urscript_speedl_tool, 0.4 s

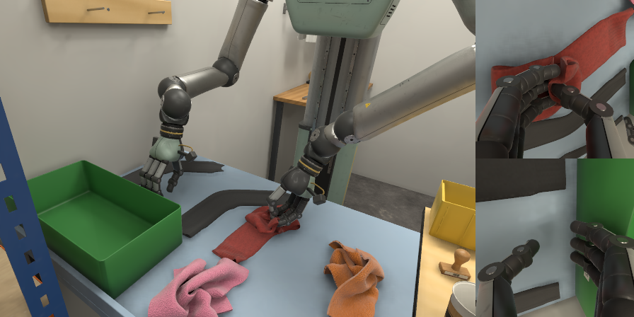R -183 433 674, -16 96 -23, -53 -28 -80, 40, tips 0 -29 145, 23 28 146, 0 28 146, -23 28 146. L 125 468 618, -45 88 -15, -84 -47 -28, 0, tips 0 5 142, 23 -3 143, 0 -13 147, -23 -3 143. Base. Camera 506, 2 44 90, 100 -5 0

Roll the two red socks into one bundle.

speedl(in_tool([0.000, 0.000, 0.000, 0.00, 0.00, 0.00]), a=5) # right
rq_move(174) # right
set_thumb([0.000, 0.000, 0.000]) # right
set_index([0.000, 0.000, 0.000]) # right
set_middle([0.000, 0.000, 0.000]) # right
set_ring([0.000, 0.000, 0.000]) # right
speedl(in_tool([0.000, 0.000, 0.000, 0.00, 0.00, 0.00]), a=5) # left
rq_move(243) # left
set_thumb([0.000, 0.047, 0.016]) # left
set_index([0.000, -0.034, 0.008]) # left
set_middle([0.000, -0.033, 0.008]) # left
set_ring([0.000, -0.031, 0.008]) # left
set_base([0.000, 0.000, 0.000])
